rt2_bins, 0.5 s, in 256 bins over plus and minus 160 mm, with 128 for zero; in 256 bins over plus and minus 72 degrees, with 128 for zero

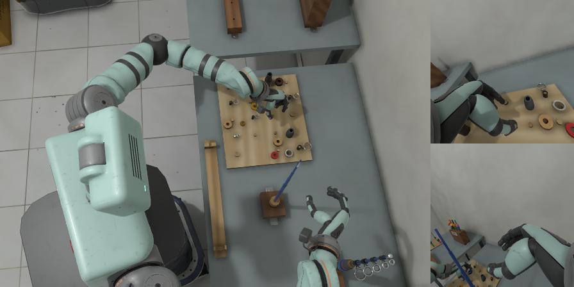R 516 -174 411, 4 87 -50, 100 -5 -1, 38, tips 13 14 104, 18 65 105, 3 65 106. L 610 159 102, 0 -38 -93, -99 -16 6, 24, tips 12 -14 104, 13 -64 105, 5 -36 62. Base. Camera 225 -274 1305, 12 32 -94, 93 -37 0

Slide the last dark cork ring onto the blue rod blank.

0 128 128 128 128 128 128 136 128 128 128 128 128 128 128 128 128 170 215 131 142 127 158 180 128 128 128 128 128 128 128 128 128 128 128 128
